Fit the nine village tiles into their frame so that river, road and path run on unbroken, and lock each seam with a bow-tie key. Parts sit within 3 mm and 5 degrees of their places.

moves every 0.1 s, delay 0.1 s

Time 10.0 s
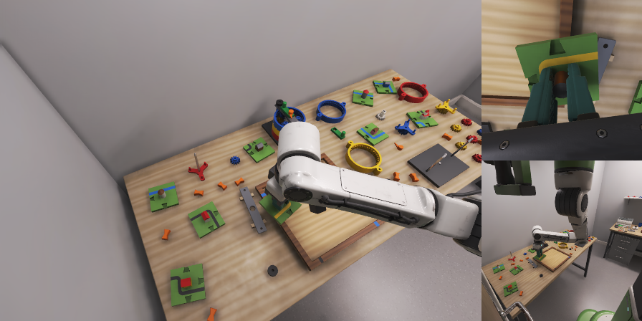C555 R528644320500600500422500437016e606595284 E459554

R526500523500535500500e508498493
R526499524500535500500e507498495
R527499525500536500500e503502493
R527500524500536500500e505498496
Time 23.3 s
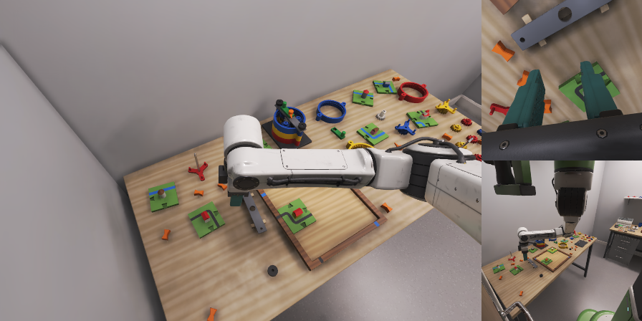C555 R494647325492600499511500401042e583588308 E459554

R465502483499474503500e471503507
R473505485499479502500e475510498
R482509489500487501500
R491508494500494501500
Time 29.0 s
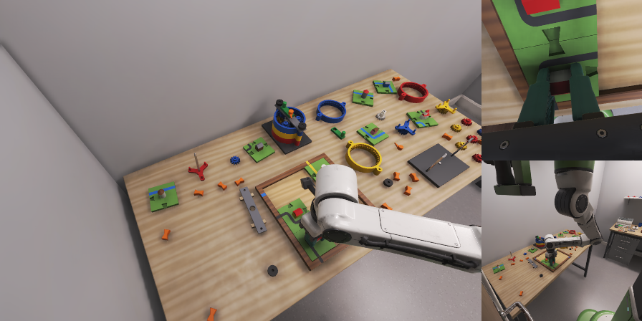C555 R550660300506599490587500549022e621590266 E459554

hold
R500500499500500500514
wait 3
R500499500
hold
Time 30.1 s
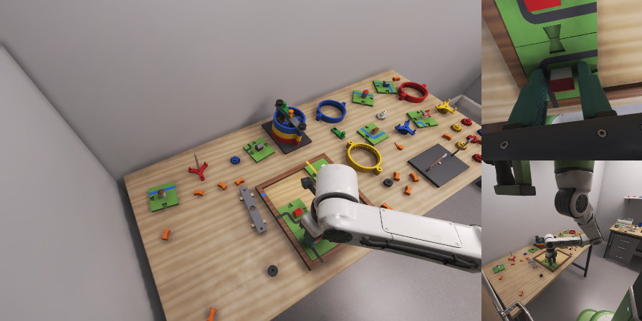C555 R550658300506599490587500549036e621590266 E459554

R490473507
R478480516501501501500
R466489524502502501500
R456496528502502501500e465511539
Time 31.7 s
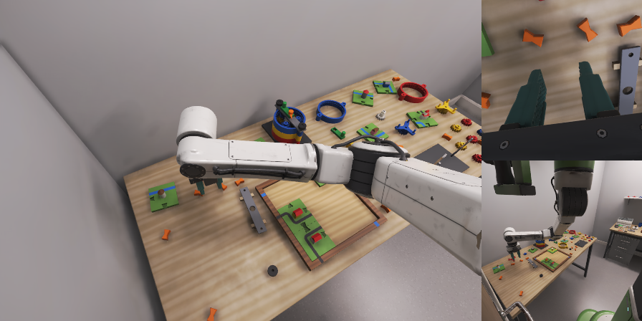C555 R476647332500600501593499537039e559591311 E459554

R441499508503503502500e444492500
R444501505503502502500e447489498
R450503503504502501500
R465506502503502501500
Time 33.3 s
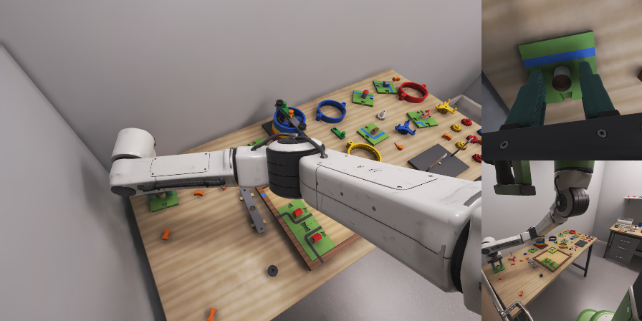C555 R441661333498600507594500533039e524586308 E459554

hold
hold
R500500500500500500475
hold
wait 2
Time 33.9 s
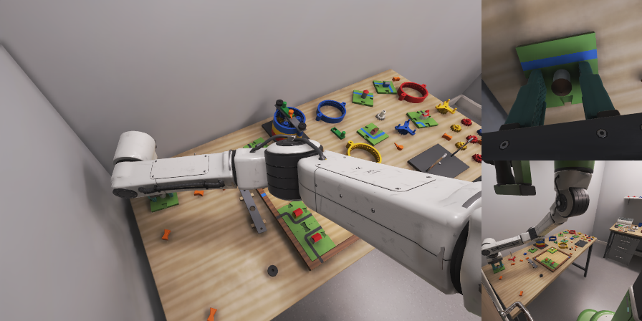C555 R441662333498600507594500533039e524586307 E459554

hold
hold
hold
hold
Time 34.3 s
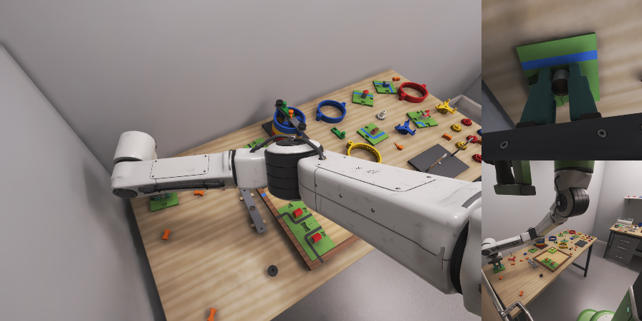C555 R441662333498600507594500533018e524586307 E459554

R500498500
R500490500
R501480500e506499504
R504470500500501500500e510498506
R510466499500503500500
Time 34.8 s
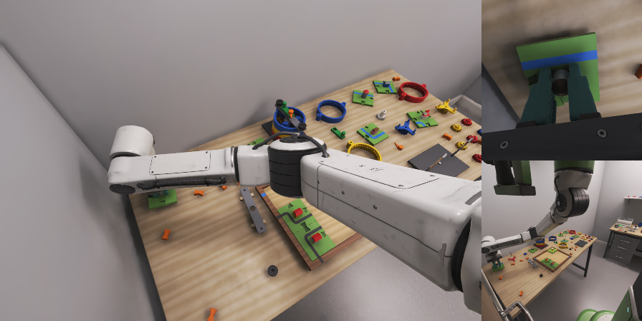C555 R442656333498600507595500533018e525586308 E459554

R523469498500506500500
R537478496500510500500
R548488495499513500500
R553495494499515499500e546523488
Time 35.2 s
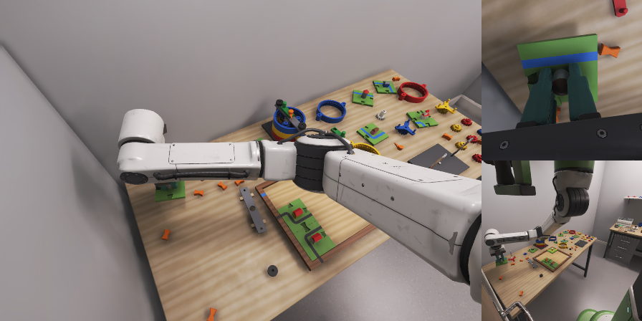C555 R453644332497600508598501522018e536587311 E459554

R556499494500516499500e545525481
R556500494500516499500e546522479
R556500494500516499500e549510487
R556500494499516499500e553497497
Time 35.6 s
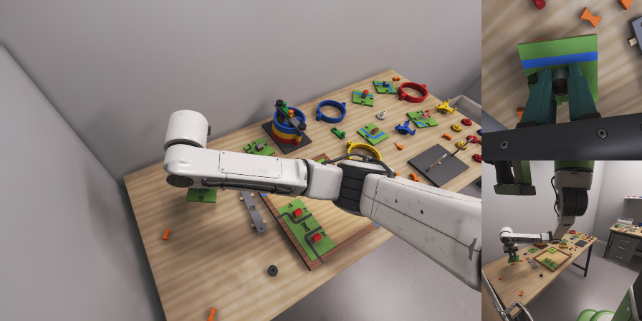C555 R477644330499600508600501498018e557597304 E459554

R557501494499516499500e556489500
R557502494499515499500e553494490
R557501494499515500500e552494485
R557501494499516500500e551491484
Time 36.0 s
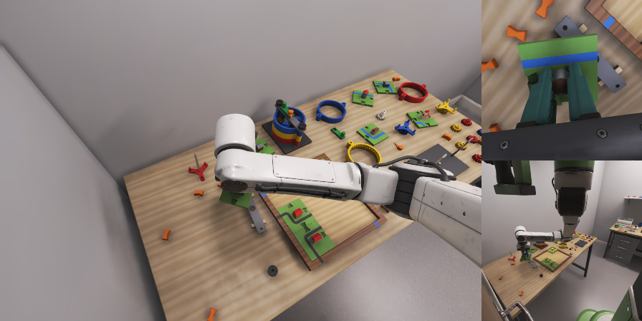C555 R501644327501600508597501476018e580596302 E459554

R557501494499516499500e548493478
R557501493499516499500
R556501493500516499500
R556500494500516500500
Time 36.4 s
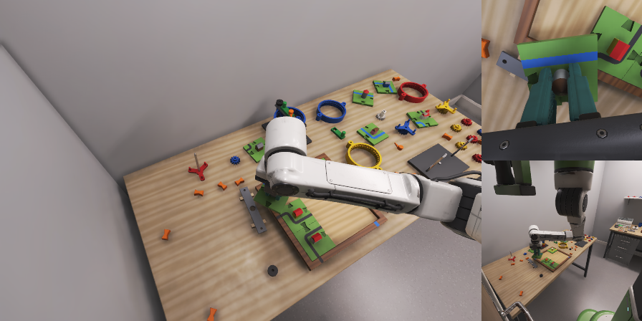C555 R525644325503600507588501453018e601593292 E459554

R557500495499516500500
R557501494499515499500e531496457
R556501494500515499500e527496456
R555500494500516500500
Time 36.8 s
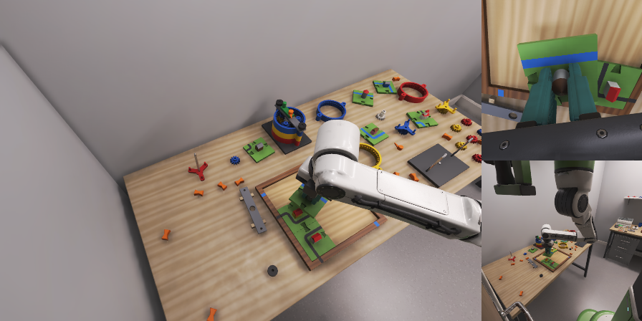C555 R550644323504600506575501434018e617591274 E459554

R556500494500516500500
R555502494500515500500
R550507495499514500500e512493464
R544511496499512499500e499506464
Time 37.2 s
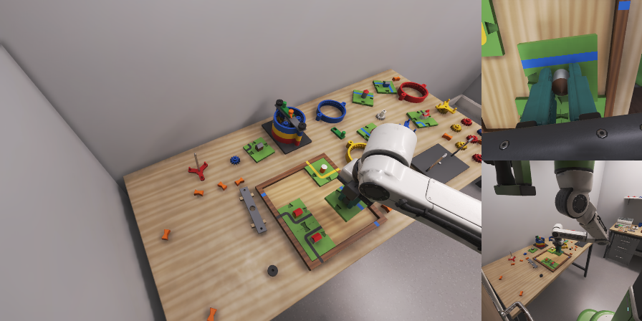C555 R574645320505600505558501418018e627587256 E459554

R530514497500508499500e493511473
R516515498500505499500
R505510499
R501503500
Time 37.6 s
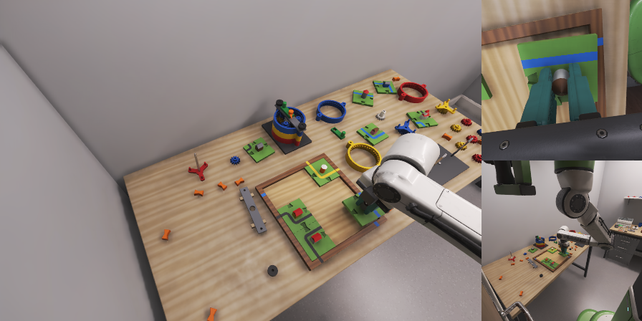C555 R585651319506600503548500412018e626589245 E459554

hold
hold
R501506500500497500500
R502513500500494500500
R501515500501495500500
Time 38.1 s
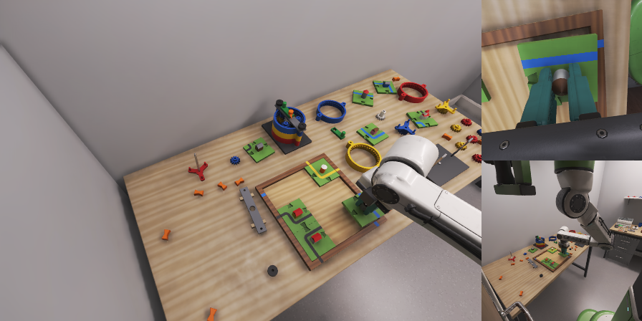C555 R585652319506600503550500413018e626589245 E459554

R500513500
R500511500
R499509500
R500506499
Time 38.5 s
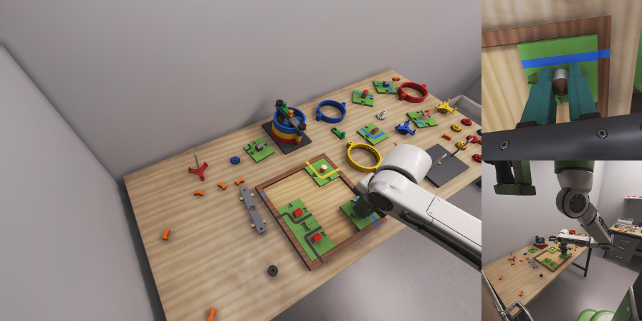C555 R585658319506600505554501416018e626590244 E459554

R502503500
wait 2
R503494500
R503485500499501500500
R501480500499504500500
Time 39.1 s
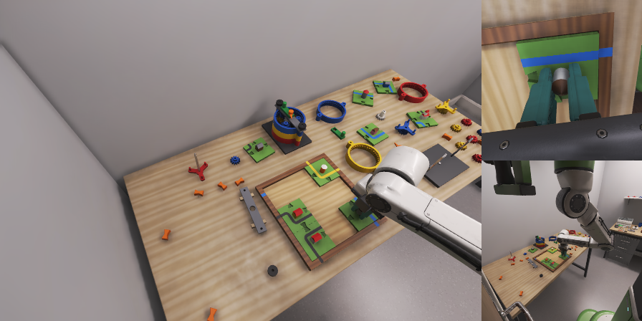C555 R585658319506600505554501416018e626590244 E459554

R498481500500506500500
R498488500
hold
hold
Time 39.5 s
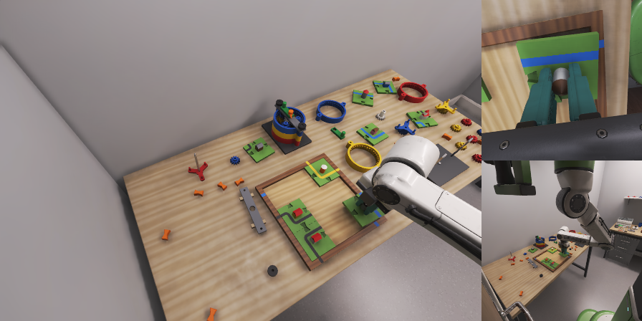C555 R585651319506600504549501413018e626589244 E459554

hold
R498507499495497509500
R496514497491494517500
R498514498494495513500
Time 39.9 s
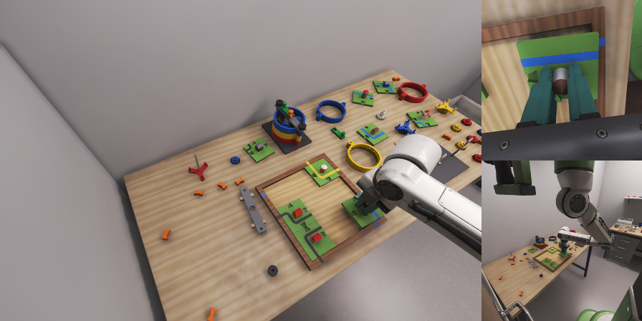C555 R584653319498600499551500414018e626589244 E459554

R499510499
R499506500
R500503500500500500500
R502501501
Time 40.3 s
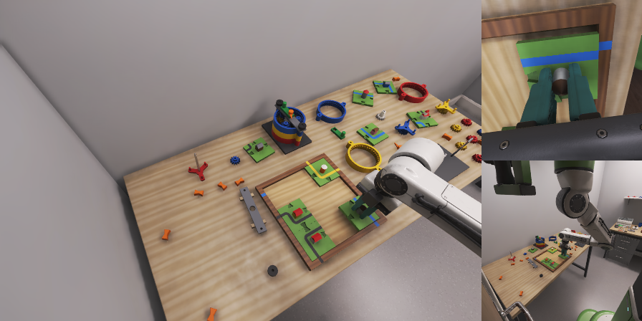C555 R584657318490599495554502416018e626589244 E459554

R503500501
R503500501
R503500501
R502502501501500498500
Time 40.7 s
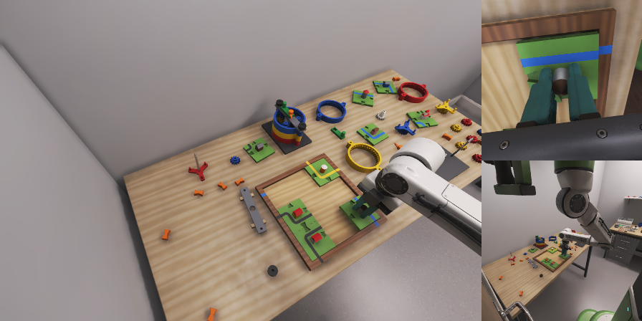C555 R584658319490599495554502416018e626589244 E459554

R500503500502500497500
R499504499503500495500
R499504499503500495500
R500503500
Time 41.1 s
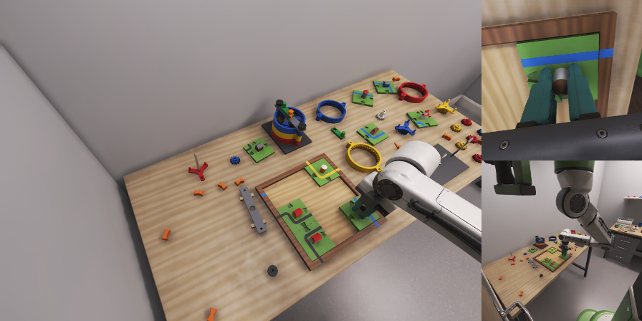C555 R585659319495600499554502416018e626589244 E459554

R500501500500500498500
R500500500500500499500
hold
R500500500500500500514
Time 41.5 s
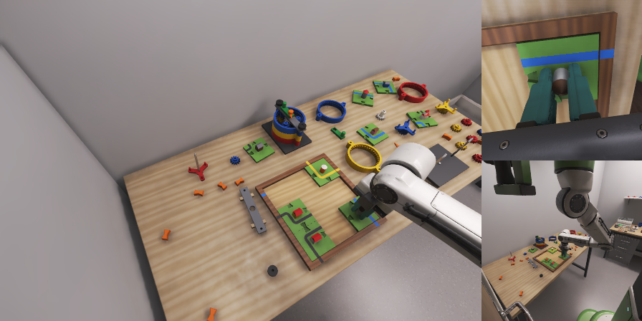C555 R585660319497600500554501416018e626590244 E459554

hold
hold
hold
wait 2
R500497500
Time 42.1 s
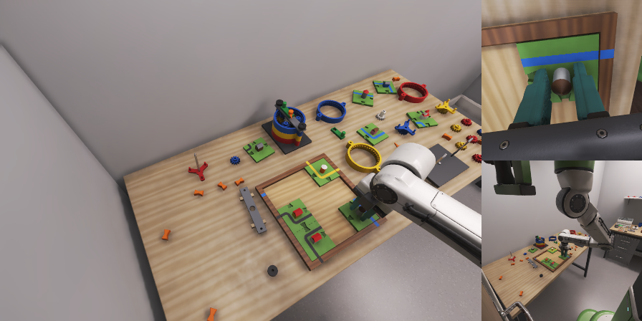C555 R585660319497600500554501416032e626590244 E459554

R500488500
R500478499
R501466499
R501459500
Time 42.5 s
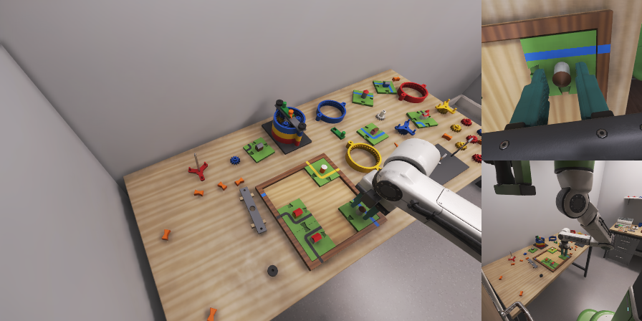C555 R584655319497600500554501416032e627589244 E459554

R500470500500500499500
R500486500500500498500
R500496500500500498500
hold
